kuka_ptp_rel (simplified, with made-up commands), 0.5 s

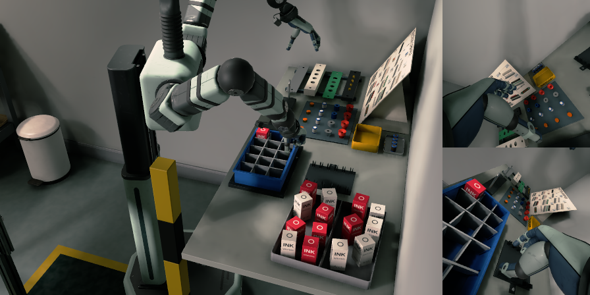R joints 137 28 25 124 4 -1 -64, 436 -89 129, -1 1 -100, 52 86 0, 26, tips 13 12 105, 13 65 105, 5 36 62, -8 34 55. L joints 170 36 34 117 51 -19 -19, 469 228 345, 0 0 -100, -100 0 0, 81, tips 13 10 103, 18 -89 104, 3 -89 105, -11 -90 102. Torso joints 763. Base. Camera 359 -1401 1076, -10 81 -58, 99 10 -3

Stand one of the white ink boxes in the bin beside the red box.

R: PTP_REL {A1 1.78, A2 9.30, A3 -9.04, A4 -11.26, A5 0.11, A6 -9.17, A7 -4.55}
R: GRIP(26.4)
L: PTP_REL {A1 0.18, A2 -0.10, A3 0.06, A4 -0.25, A5 0.11, A6 -0.37, A7 -0.12}
SET_torso({t1 -2.1})
